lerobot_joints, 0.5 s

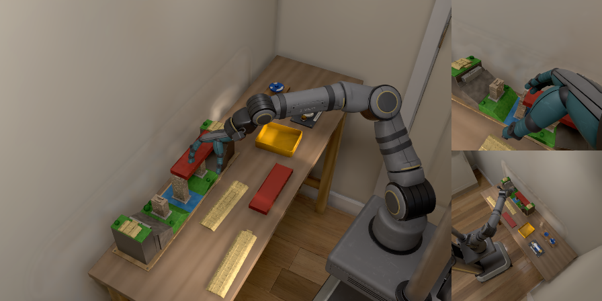R joints 35 42 86 88 130 -43 -124, 528 277 187, -8 52 -85, 99 15 0, 72, tips 13 -3 105, 18 82 105, 3 82 105. Torso joints 408. Base. Camera -55 898 1095, 45 -54 -71, -78 -62 -2
{"j1.pos": 34.8, "j2.pos": 42.3, "j3.pos": 85.9, "j4.pos": 87.6, "j5.pos": 130.1, "j6.pos": -42.5, "j7.pos": -123.6, "grip.pos": 89, "thumb_x.pos": 12.5, "thumb_y.pos": -2.7, "thumb_z.pos": 104.5, "index_x.pos": 17.9, "index_y.pos": 81.5, "index_z.pos": 105.5, "middle_x.pos": 3.4, "middle_y.pos": 81.6, "middle_z.pos": 105.2, "t1.pos": 408.1, "forward.pos": 0.0, "left.pos": 0.0, "turn_left.pos": 0.0}

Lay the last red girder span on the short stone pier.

{"j1.pos": 50.7, "j2.pos": 41.8, "j3.pos": 93.4, "j4.pos": 101.6, "j5.pos": 130.5, "j6.pos": -36.9, "j7.pos": -124.0, "grip.pos": 100, "thumb_x.pos": 12.5, "thumb_y.pos": -7.7, "thumb_z.pos": 104.5, "index_x.pos": 17.9, "index_y.pos": 86.5, "index_z.pos": 105.5, "middle_x.pos": 3.4, "middle_y.pos": 86.6, "middle_z.pos": 105.2, "t1.pos": 408.1, "forward.pos": -0.2, "left.pos": 0.2, "turn_left.pos": 0.0}
